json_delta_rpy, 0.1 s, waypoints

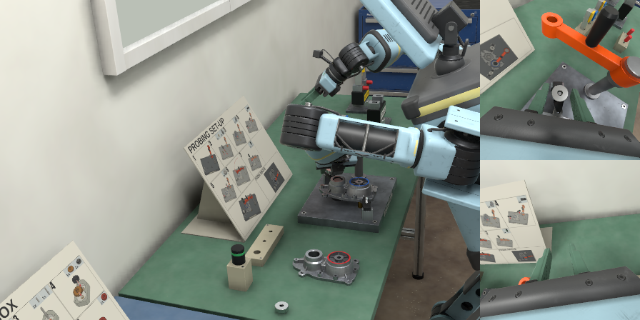R 551 -286 226, 73 10 -67, 14 -99 0, 33. L 424 -104 87, 30 -66 -69, -91 -41 0, 42. Base. Camera 3 1559 902, 36 -84 -41, -93 -36 -8

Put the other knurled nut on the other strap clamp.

{"right": {"position": {"x": 0.1, "y": -0.4, "z": -0.4}, "rotation": {"roll": 0.2, "pitch": -0.1, "yaw": 0.3}}, "left": {"position": {"x": -1.0, "y": 1.0, "z": 5.0}, "rotation": {"roll": -0.1, "pitch": 0.1, "yaw": 0.4}}, "base": {"forward": -0.1, "left": 0.4, "turn_left": 0.0}}
